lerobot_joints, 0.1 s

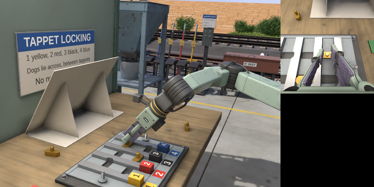R joints 41 97 -87 119 -121 82 81, 780 142 57, 63 0 -77, 1 -100 0, 21. Torso joints 602. Base. Camera 405 890 453, 40 -87 -28, -90 -43 5
{"j1.pos": 40.6, "j2.pos": 97.0, "j3.pos": -86.9, "j4.pos": 119.2, "j5.pos": -121.3, "j6.pos": 82.2, "j7.pos": 81.5, "grip.pos": 17, "t1.pos": 602.2, "forward.pos": 0.0, "left.pos": 0.0, "turn_left.pos": 0.0}

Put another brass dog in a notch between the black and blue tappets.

{"j1.pos": 40.6, "j2.pos": 97.0, "j3.pos": -86.9, "j4.pos": 119.2, "j5.pos": -121.2, "j6.pos": 82.1, "j7.pos": 81.4, "grip.pos": 18, "t1.pos": 602.2, "forward.pos": 0.0, "left.pos": -0.1, "turn_left.pos": 0.0}
